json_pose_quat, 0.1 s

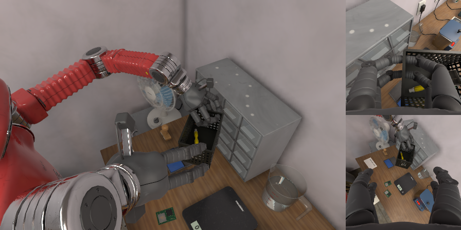R 379 -203 490, 56 47 -68, 79 -55 27, 126, tips 18 -74 147, 18 74 147, -18 74 147, -18 -74 147. L 640 -29 295, 49 -51 -70, -72 -70 0, 0, tips 18 7 130, 18 -6 130, -18 -7 130, -18 7 131. Camera 304 -420 855, 29 62 -73, 89 -45 -3
{"right": {"position": [0.379, -0.203, 0.490], "rotation": [0.063, -0.787, -0.470, -0.394], "gripper": 0.126, "thumb": [0.018, -0.074, 0.147], "index": [0.018, 0.074, 0.147], "middle": [-0.018, 0.074, 0.147], "ring": [-0.018, -0.074, 0.147]}, "left": {"position": [0.640, -0.029, 0.295], "rotation": [0.150, 0.850, -0.360, 0.354], "gripper": 0.000, "thumb": [0.018, 0.007, 0.130], "index": [0.018, -0.006, 0.130], "middle": [-0.018, -0.007, 0.130], "ring": [-0.018, 0.007, 0.131]}}

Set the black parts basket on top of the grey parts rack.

{"left": {"position": [0.644, -0.012, 0.341], "rotation": [0.119, 0.879, -0.284, 0.363], "thumb": [0.018, -0.007, 0.120], "index": [0.018, 0.017, 0.112], "middle": [-0.018, 0.017, 0.112], "ring": [-0.018, -0.017, 0.113]}}
